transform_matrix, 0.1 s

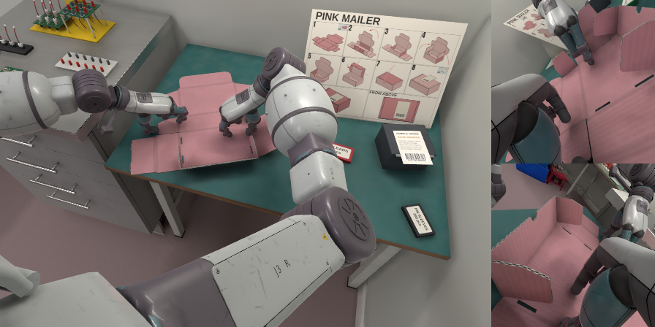R 706 -217 23, 10 4 -99, -34 94 0, 23, tips 21 27 153, 22 86 154, 9 55 83. L 695 3 13, 24 -7 -97, -50 85 -19, 37, tips 25 -17 138, 24 -95 140, 9 -54 93. Base. Camera 103 -372 740, 56 12 -82, 21 -98 0
right matrix: -0.935 -0.339 0.105 0.706 -0.337 0.941 0.042 -0.217 -0.113 0.004 -0.994 0.023; gripper: 0.023; thumb: 0.021 0.027 0.153; index: 0.022 0.086 0.154; middle: 0.009 0.055 0.083
left matrix: -0.832 -0.499 0.242 0.695 -0.529 0.846 -0.072 0.003 -0.169 -0.188 -0.968 0.013; gripper: 0.037; thumb: 0.025 -0.017 0.138; index: 0.024 -0.095 0.140; middle: 0.009 -0.054 0.093
base: 0.000 0.000 0.000

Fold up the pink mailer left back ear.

right matrix: -0.934 -0.343 0.097 0.707 -0.341 0.939 0.039 -0.219 -0.105 0.003 -0.994 0.011; gripper: 0.008; thumb: 0.022 0.033 0.152; index: 0.023 0.084 0.154
left matrix: -0.830 -0.496 0.256 0.701 -0.532 0.841 -0.095 -0.002 -0.168 -0.215 -0.962 0.014; gripper: 0.023; thumb: 0.024 -0.020 0.139; index: 0.023 -0.096 0.140
base: 0.000 0.000 -0.001
